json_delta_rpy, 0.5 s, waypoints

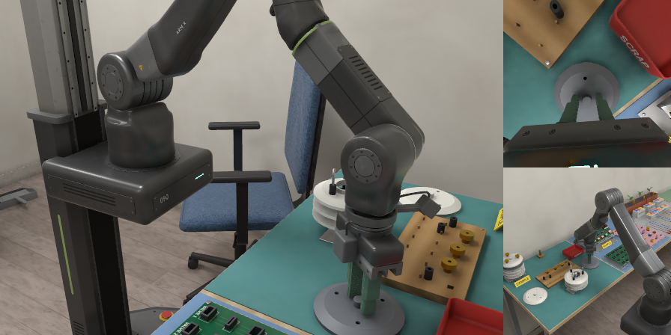R 617 -172 28, 0 0 -100, 70 -71 0, 32. Base. Camera 745 -754 480, -44 81 -39, 88 47 0

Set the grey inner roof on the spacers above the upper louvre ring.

{"arm": {"position": {"x": 0.0, "y": -0.8, "z": 2.1}, "rotation": {"roll": -0.1, "pitch": -0.1, "yaw": 0.0}, "grip": 0.11}, "base": {"forward": -0.1, "left": 0.0, "turn_left": 0.0}}
